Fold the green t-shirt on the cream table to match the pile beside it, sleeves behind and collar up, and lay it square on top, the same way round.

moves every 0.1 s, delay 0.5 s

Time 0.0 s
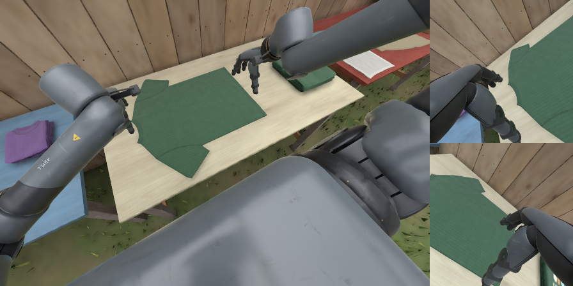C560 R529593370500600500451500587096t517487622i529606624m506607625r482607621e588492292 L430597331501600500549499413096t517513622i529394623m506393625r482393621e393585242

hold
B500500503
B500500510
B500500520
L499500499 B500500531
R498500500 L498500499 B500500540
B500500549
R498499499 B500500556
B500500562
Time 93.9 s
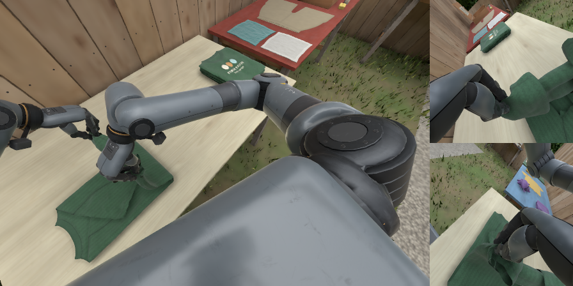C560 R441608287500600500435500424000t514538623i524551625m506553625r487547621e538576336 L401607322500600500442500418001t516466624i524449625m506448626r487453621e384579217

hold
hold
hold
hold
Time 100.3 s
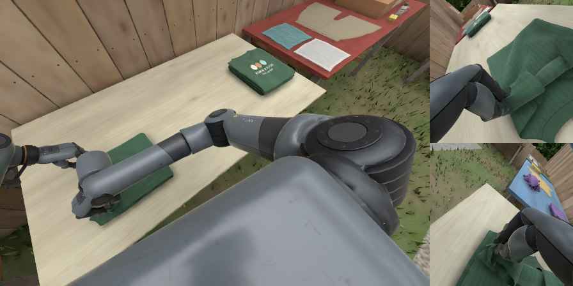C560 R404645267500600501422501438000t514538623i524551625m506553625r487547621e506590314 L370645308500600500422501437001t516466624i524449625m506448626r487453621e387585217

L500499500
hold
hold
hold
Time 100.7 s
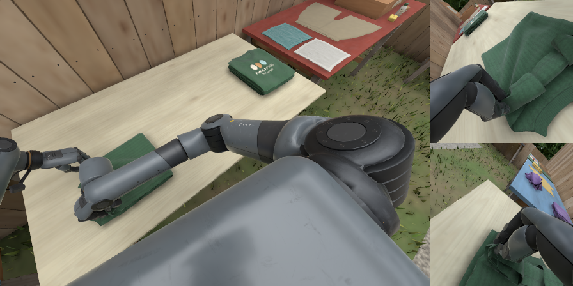C560 R403650266500600501422500438000t514538623i524551625m506553625r487547621e504591311 L369650307500600500422500438001t516466624i524449625m506448626r487453621e388586218

hold
L501500501
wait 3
R500500500499500500500t506529487i499483493m500493496r500504501 Lt505468487i499517492m500509495r500496501
Rt503505497i501507501m500510500r498518502 Lt502490496i501494501m500492499r499484502
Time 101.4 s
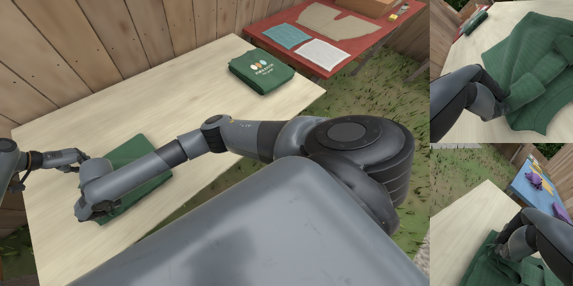C560 R403650266500600501422500438000t514538623i524551625m506553625r487547621e504591311 L369650307500600500422500438001t516466624i524449625m506448626r487453621e388586218

R501500500499500501500t502476501i503528501m500525501r497537502 L500499500499500501500t501518501i503473501m500476501r497468501
Rt502465500i503533500m500528500r497535499 Lt501530500i503466499m500466499r497467500
R501499501500500501500t501466500i503528498m500521499 L501499500499500501500t501533500m500474498r498479498
R501499501499500501500t501483499i502516497m500515499 L501500500499500502500t500516499i501486498m500487498r499490498
R501500501499500501500t500495500i501507499r500504499 L501500501499500502500t500504499m500497499r500496499
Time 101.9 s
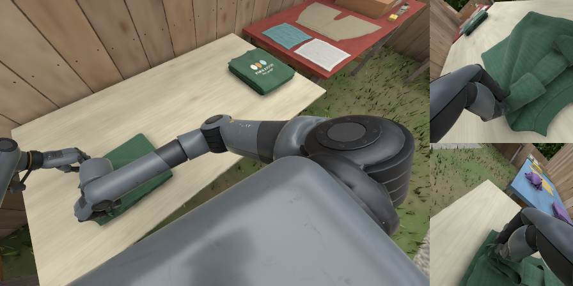C560 R403650266500600500422500438000t514538623i524551625m506553625r487550622e504591311 L369650307500600500422500438001t516466624i524448625m506447626r487450621e388586219

R501500501499500502500 L501500501499500502500i500499500r500497500
R501500501498500502500 L501499501498500502500
R501499501498500502500 L501499500498500502500
R501499501498500502500 L501499501498500503500
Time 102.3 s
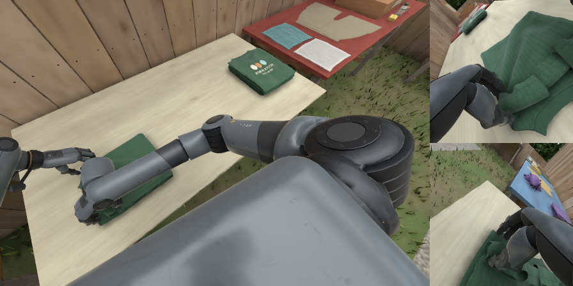C560 R403649266499600499422498438061t517506624i527585626m506582625r484587622e506591312 L369649307498600498422498438062t517493624i527415625m506414625r484416621e388586218

R501500501498500502500 L501500501498500503500
R501500501498500502500 L501499501498500502500
R501500501499500502500 L501500500498500502500
R501500501499500502500 L501500500498500503500
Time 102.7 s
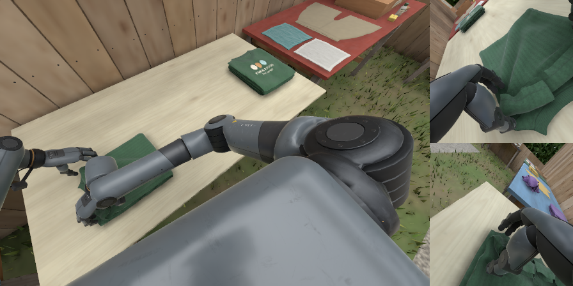C560 R403649267496600496422494438069t517504624i527589625m506589625r484590621e507592312 L369649308495600496422493438064t517493623i527413625m506413625r484413621e387585219

hold
R500499501498500501500 L501499500499500502500
L500500500499500502500
R501500501499500501500 L500500501499500501500
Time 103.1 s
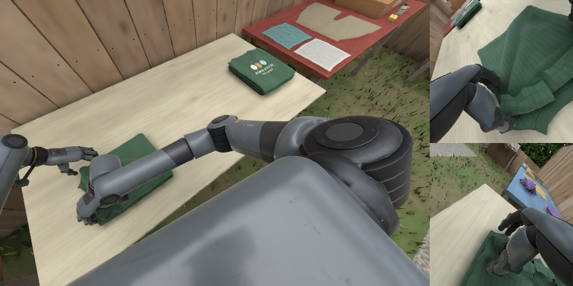C560 R403649267492600494422490438069t517504624i527589625m506589625r484590621e509593313 L369649308491599493422488438064t517493623i527413625m506413625r484413621e387585219

L501500501499500501500
R501500500500500501500
hold
R498500499 L499499498
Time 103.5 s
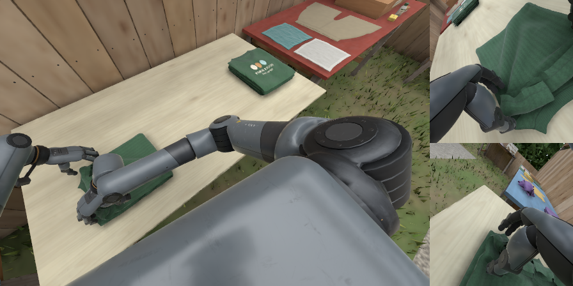C560 R403649267491599492422488438069t517504624i527589625m506589625r484590621e510594313 L369649308488599491423485438064t517493623i527413625m506413625r484413621e387585219

R496500498 L497499497
R495500497 L496500496
R495500497 L496501495
R495500497 L496501495
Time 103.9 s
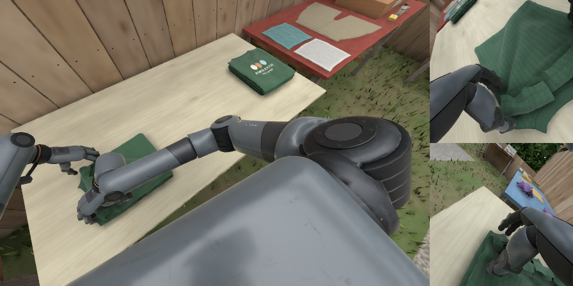C560 R404649267489599491423486438069t517504624i527589625m506589625r484590621e511594314 L370649308487599490423483438064t517493623i527413625m506413625r484413621e387585220

R494500496 L496500495
R493500496 L496500494
R493501496t500504500i500498500m500498500r500495500 L495500493
R492500495t501511500i500494500m500496500 L493500493
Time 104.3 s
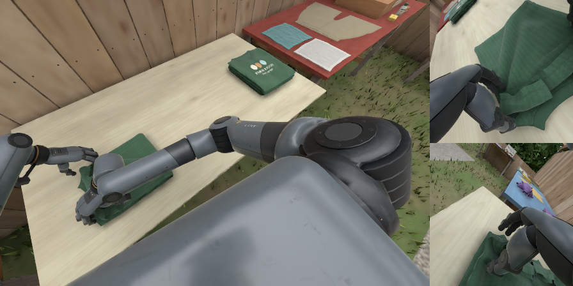C560 R402649266490599491423486438069t517504624i527589625m506589625r484590621e509594312 L368649307487599490423483438064t517493623i527413625m506413625r484413621e387584219

R491500495t501517499i499490500m500494499r500495500 L493500493
R491500495t500496500i500502500m500502500r500503500e490494496 L493501492e497495496
R491501495e489492498 L493501491
R490500494e490492497 L493500491
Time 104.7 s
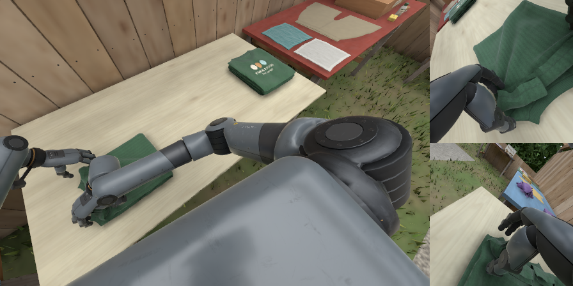C560 R399650265490599491423486438069t517504624i527589625m506589625r484589621e506593310 L366649304487599490423483438064t517493623i527413625m506413625r484413621e386584217

R490500494e489492496 L492500491
R491501494e489491496 L492500492
R490500495e489491496 L493501492
R491500495e489491495 L493501492
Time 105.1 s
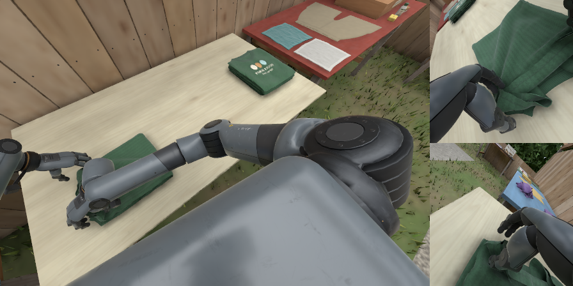C560 R395650263490599491423486438057t517512624i527585625m506587624r484586621e502591308 L363650301487599490423483439064t517493623i527413625m506413625r484413621e386582215

R491500495e490492495 L493500492
R492500495e490492495 L494500493
R493501496e491492495 L495500493
R493500496e492492495 L495500494
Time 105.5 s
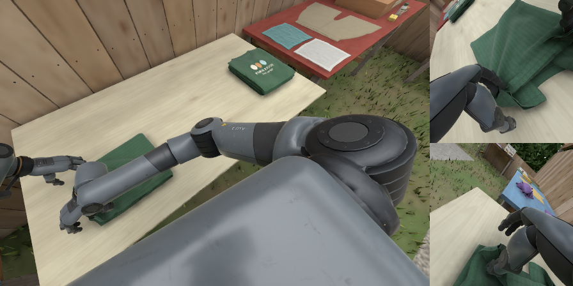C560 R391650260490599491423486438068t517504624i527589625m506589625r484589621e496587306 L360650297487599490423483438064t517493623i527413625m506413624r484413621e385582213

R494500496e492493495 L495501494
R494500497e493493496 L496501495
R495500497e494494496 L496500496
R495500498e494494496 L497500496
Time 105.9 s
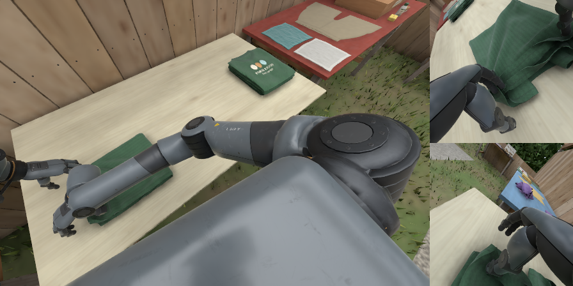C560 R387650258490599491423486438068t517504624i527589625m506589625r484589621e492583304 L357650294487599490423483438064t517493623i527413625m506413624r484413621e385581211

R496500498e495494496 L497499496
R498500498e497496498
hold
hold
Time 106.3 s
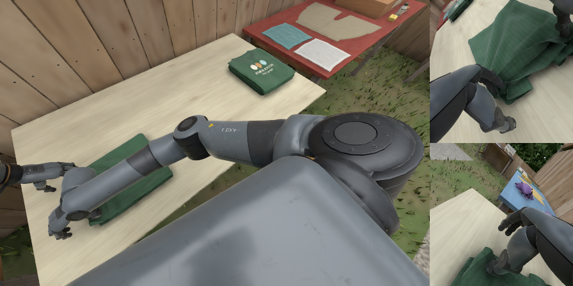C560 R384650256490599491423486438068t517504624i527589625m506589625r484589621e488580302 L355650291487599490423483438064t517493623i527413625m506413625r484413621e385581210

L500500500
hold
hold
hold
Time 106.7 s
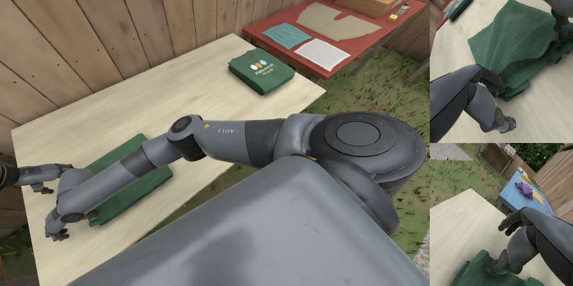C560 R383650256489599491423486438068t517504624i527589625m506589625r484589621e487579301 L354650290487599490423483438064t517493623i527413625m506413624r484413621e385580210

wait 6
R500498500t500502500i500497500m500496500r500496500 L500498500t500495500i500504500m500504500r500504500
R500496500t500507500i499492500m500491500r501491500e498493503 L499496499t500494500i500505500m500505500r500505500
R500495500t500510500i499490500m500494500r500495500e497490505 L499495499t500494500i500505500m500505500
R500495500t500509500i500496500m500495500r500495500e498491505 L499495499t500495500i500505500m500505500r500505500
R501495500t500502500i500497500m500496500r500497500 L499495499t500498500i500501500m500501500r501506500
R500494500500501500500t500502500 L499494499t500487499i499507499m500504499r501506500
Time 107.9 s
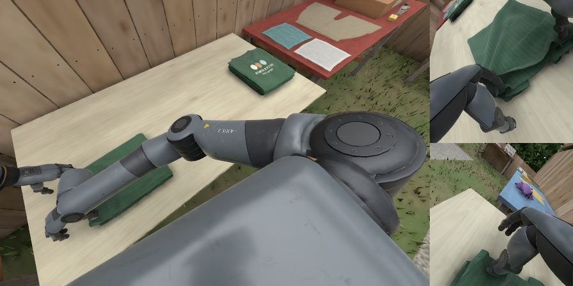C560 R383650256489599491423486438067t517504624i527588625m506588625r484588621e487579301 L354650290487599490423483438062t517493623i527414625m506413625r484414621e385580210

R500494500t500505499i500495499m500498499r501493500 L499494499t500498500i500502500m500501500r500503500
R501494499t500500499i500499500m500499500r500499500 L499494499t500488498i499508499m500505499r500504500
R500493500500500499500t500500499 L499494499t500505500i500498500m500501500r500498500
R500493501501501499500t500499500 L499493499
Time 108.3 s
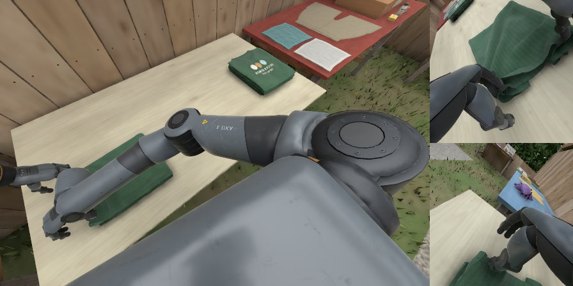C560 R383648256489599491422486438050t517513624i527580625m506580625r484580621e486575303 L353648290487599490423483438050t517486623i527420625m506419625r485422621e384579209

R501493500 L500493499m500499501
R501493499 L500492499t500503501
R501491500 L500492500
R501491500500501499500 L500492500
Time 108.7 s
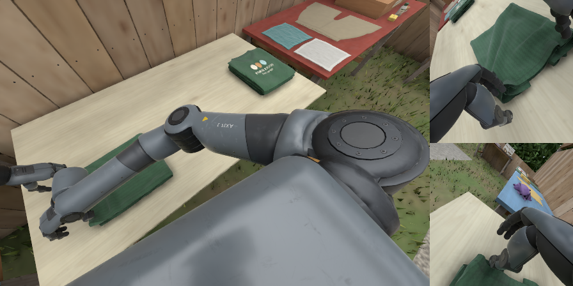C560 R383645256490599492422487439047t517515623i526578625m506578625r485578621e486574304 L352645289487599490423483438037t517478622i526425624m506423624r485425621e384578209

R501491500501502499500e498490504 L500491500
R502491500501502499500e498487506 L500491500
R504491500501505499500e499484509 L501491501
R506491502501508498500 L503491504499500500500
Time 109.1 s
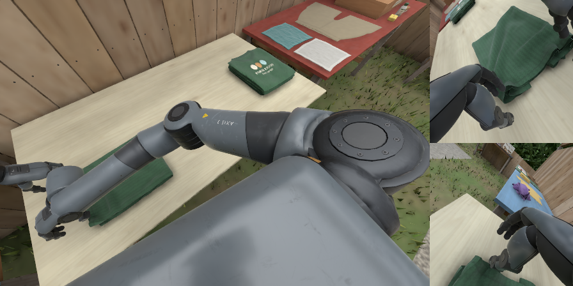C560 R383642256490599492421488440046t517515623i526578625m506578625r485578621e486572306 L352642289487599490423483438047t517485624i526421624m506422625r485422621e383577208

R510490505500509498500 L505489508
R514489507500510498500 L507489511
R517489509501510497500 L509490513
R520490510501510497500 L510490515
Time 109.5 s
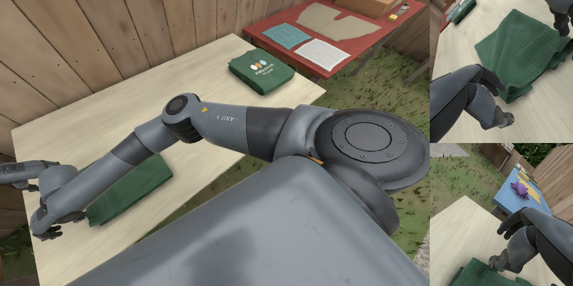C560 R384638256491599494418490443046t517515623i526578625m506578625r485579621e485567309 L352638289487599490423483438047t517485624i526421624m506422625r485422621e383576207

R522491512501511497500 L511490516
R523491513501512497500 L512492517
R523492513501512497500e516499516 L513493517500500501500
R523495513501512497500 L513495515
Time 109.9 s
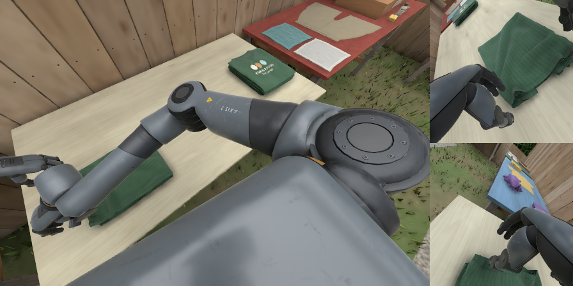C560 R391633259495600497409494458046t517515623i526578625m506578625r485579621e490566315 L356633294487599489423483439047t517485624i526421624m506422625r485422621e382575209

R522497513501514497500 L513496513
R520497513500517498500 L512497512
R520498513499519499500 L512497512
R521499513499519498500 L513498512
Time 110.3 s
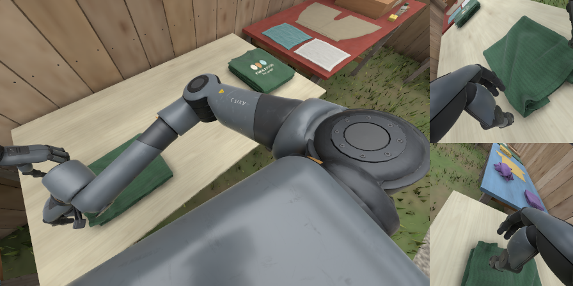C560 R400630264498600499404498473046t517515623i526578625m506578625r485579621e498567323 L360630301486598489423482439047t517485624i526421624m506422625r485422621e382575214

R521499513500519498500 L513498511
R520498513500519498500e512505505 L512498511
R520498512500518498500e511504504 L512498511
R519499512500517499500e511505503 L512498510
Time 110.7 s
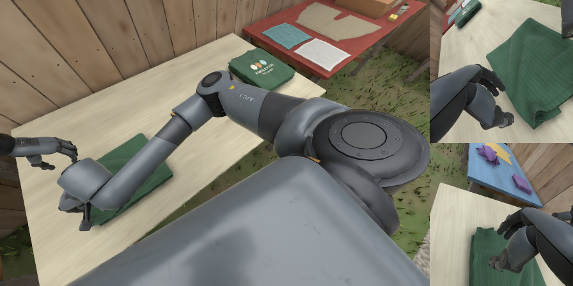C560 R409628270500600499400500498046t517515623i526578625m506578625r485579621e506571328 L366628306486598489423482439047t517485624i526421624m506422625r485422621e382576217

R519499513500517499500 L512499510
R519499513499517498500 L512499510
R518499512499516498500 L511499510
R517499511500515498500 L510499509
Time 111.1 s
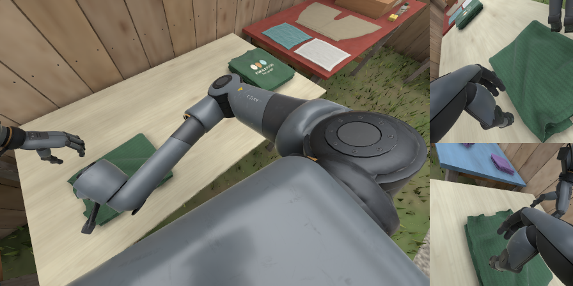C560 R419627277502600498405502530046t517515623i526578625m506578625r485579621e512574330 L372628312486598489423482439047t517485624i526421624m506422625r485422621e383577220

R516499511500514499500 L509499508
R515500511500513499500 L509499508
R515500510500512499500e507502502 L509499508
R514500510500512499500 L509499507
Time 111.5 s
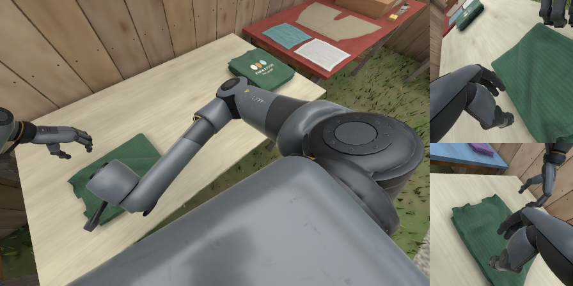C560 R426627282503600496414504551046t517515623i526578625m506578625r485579621e517577331 L376627316486598489423482439047t517485624i526421624m506422625r485422621e384578224

R513500509500511499500 L508500506
R512500508500510499500 L507500506
R511499507500509499500 L506500506
R511499507500508499500 L506499505
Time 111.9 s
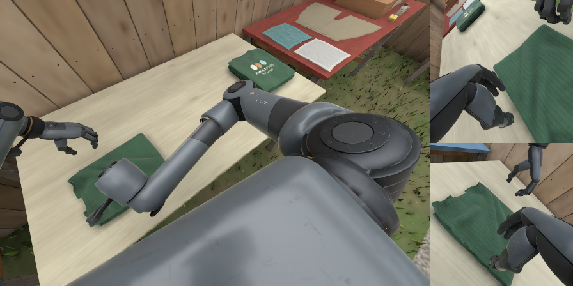C560 R433627287503600495426505567046t517515623i526578625m506578625r485579621e521579331 L380627320486598489423482439047t517485624i526421624m506422625r485422621e384579226

R510500507500508499500 L506499505
R509500507500507499500 L506499505
R508500506500507499500 L505500504
R507500505500506499500 L504500503
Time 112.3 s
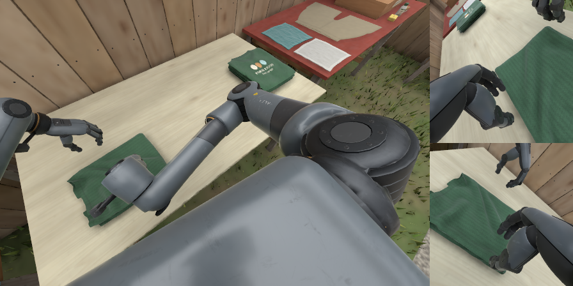C560 R439626290503600494438506578046t517515623i526578625m506578625r485579621e524581331 L383627322486598489423482439047t517485624i526421624m506422625r485422621e385579229

R507500504499505500500 L504500503
R507500505500505500500e504499501 L504500503
R506500505500506500500e502499501 L504500503
R505500504500505499500 L503500503
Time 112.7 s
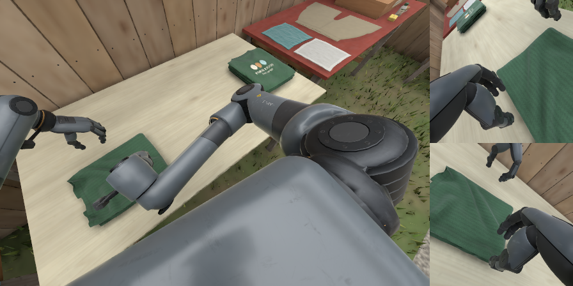C560 R443626293504600494447507585046t517515623i526578625m506578625r485579621e527582331 L386627324486598489423482439047t517485624i526421624m506422625r485422621e386579230

R504500502 L502500502
hold
hold
hold
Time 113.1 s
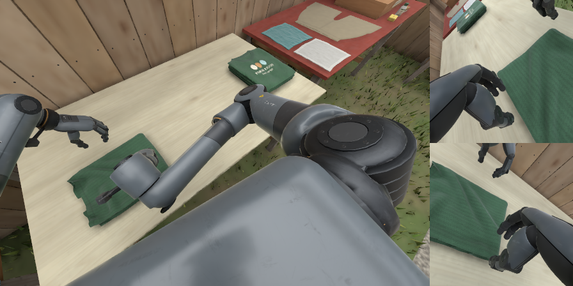C560 R446626295503600493455508589046t517515623i526578625m506578625r485579621e529583331 L388627326486598489423482439047t517485624i526421624m506422625r485422621e386580232

R499500500 L499500499
R497500501 L497500499 B499500498
R496500501 L496500500500499500500 B497500494
R496499502500499500500 L496499501 B495500490
R496499503 L495499501500499500500 B494500488
R495500503500499501500 L493499500500499500500 B493500486
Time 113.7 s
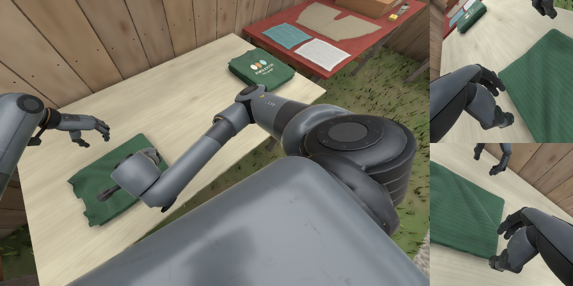C560 R447626296504600493457508590046t517515623i526578625m506578625r485579621e529583331 L388627326486598489423482439047t517485624i526421624m506422625r485422621e386580232

R492500502500498501500 L490500498500498500500 B492500483
R489500502500497500500 L487500496500497500500 B492500481
R488500502500497500500 L485500495500497500500 B491500480
R487500501500497500500 L483500494500497500500 B490500480
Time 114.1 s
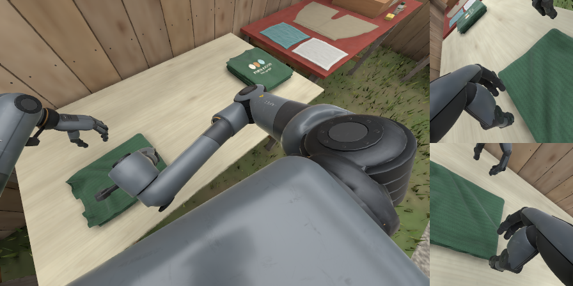C560 R445626297504600493456508589046t517515623i526578625m506578625r485579621e529583331 L386627326486598489424482438047t517485624i526421624m506422625r485422621e387579233

R485500500500496500500 L482500492500496500500 B489500478
R485499499500496500500 L481499491500496500500 B489500477
R485499499500496500500 L481499491500496500500 B489500477
R484500499500496501500 L481500490500496500500 B489500478
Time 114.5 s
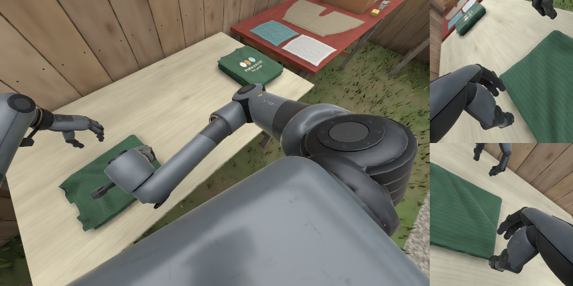C560 R440626298504600493453508588046t517515623i526578625m506578625r485579621e526582331 L380627325487598488426482435047t517485624i526421624m506422625r485422621e386579231

R484500499500496501500 L481500489500496500500 B489500479
R485500497500495500500e489494499 L482500488500496500500 B490500479
R486500497500496500500 L482500488500496500500e496494491 B491500481
R486500497500496500500 L483500488500496500500 B491500482
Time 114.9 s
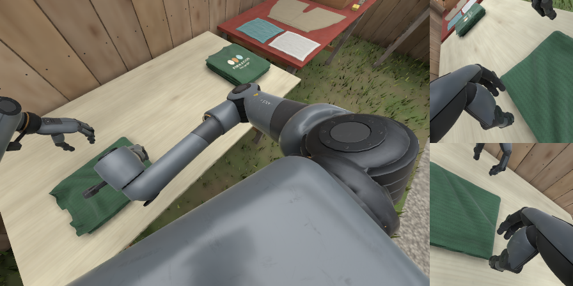C560 R434626298505600493448508585046t517515623i526578625m506578625r485579621e522581330 L373627322488598487430482431047t517485624i526421624m506422625r485422621e385578230

R487500497500496500500 L485500488500496500500 B492500485
R489499495500497501500 L487500488500496500500 B493500487
R491499495500497501500 L489500489500497500500 B495500490
R492500496500497500500 L490500490500498501500 B496500492
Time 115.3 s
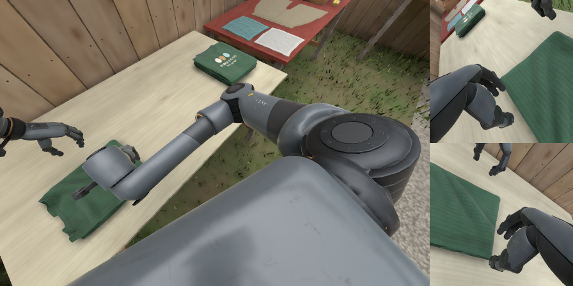C560 R427626297505600493442508581046t517515623i526578625m506578625r485579621e516579330 L364627316489598487435483426047t517485624i526421624m506422625r485422621e383576225

R493500496 L492500492500498501500 B498500495
R495500496500499500500 L495500493500498500500
R497500497500499500500 L496500493
R498500497500499500500 L497500495
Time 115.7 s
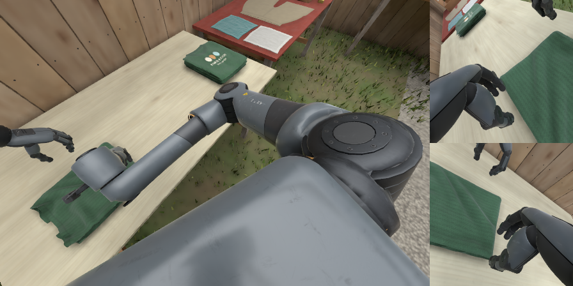C560 R422626295505600494438508578046t517515623i526578625m506578625r485579621e513578328 L358627312489598486439483423047t517485624i526421624m506422625r485422621e382575221

R499500498500499500500 L499500497500499500500
R500500499
hold
L500499500
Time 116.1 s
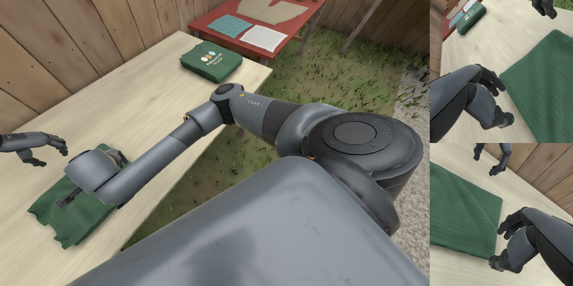C560 R420626294505600494436508576046t517515623i526578625m506578625r485579621e511578327 L355627308489598486441482421047t517485624i526421624m506422625r485422621e382575218

hold
hold
hold
R500500501500502500500 L502500502
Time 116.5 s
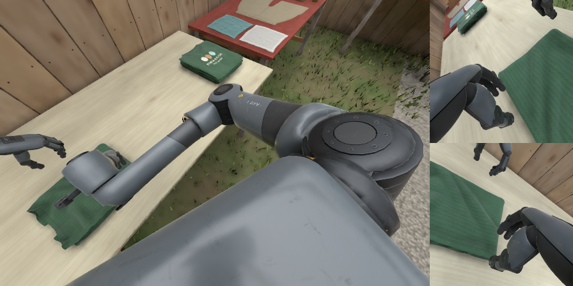C560 R419626293506600494435508576046t517515623i526578625m506578625r485579621e510578327 L355627307489598486442482421047t517485624i526421624m506422625r485422621e382575217

R501500502500504500500 L503500504
R501500502499505500500 L504500505
R500500503499505500500 L505500505
R501500503500506500500 L506500505
R501500503500507500500 L506500506
R500501503499508500500 L506500507500499500500
